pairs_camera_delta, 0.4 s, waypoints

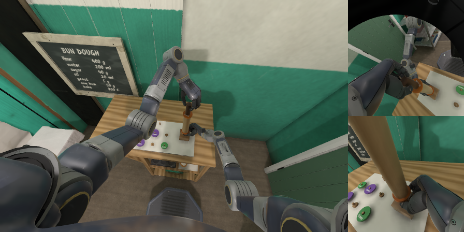R 82 113 864, -74 42 53, -4 -81 58, 11, tips 15 30 124, 15 65 125, 6 45 63, -10 43 56, -22 42 51. L 73 -51 631, 0 59 81, -76 -52 38, 27, tips 15 -26 124, 21 -67 125, 4 -68 125, -12 -63 122, -28 -64 109. Base. Head 8 54. Camera 840, 0 -59 -81

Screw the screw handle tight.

R: position x=+0 y=+0 z=+0 rotation rx=+0.1 ry=+0.6 rz=-0.4 grip=-11 thumb thumb_x=+4 thumb_y=+36 thumb_z=-17 index index_x=+8 index_y=-37 index_z=-20 middle middle_x=+0 middle_y=-1 middle_z=+1 ring ring_x=+0 ring_y=-1 ring_z=+0 little little_x=+0 little_y=+0 little_z=+0 | L: position x=+3 y=+0 z=+0 rotation rx=+0.4 ry=-21.6 rz=-29.9 grip=+7 thumb thumb_x=+0 thumb_y=+3 thumb_z=+0 index index_x=+0 index_y=-4 index_z=+0 middle middle_x=+0 middle_y=-3 middle_z=+0 ring ring_x=+0 ring_y=-9 ring_z=+0 little little_x=+0 little_y=-9 little_z=+0 | base forward=+0 left=+0 turn_left=+0.1 | head pan=-0.6 tilt=+0.3
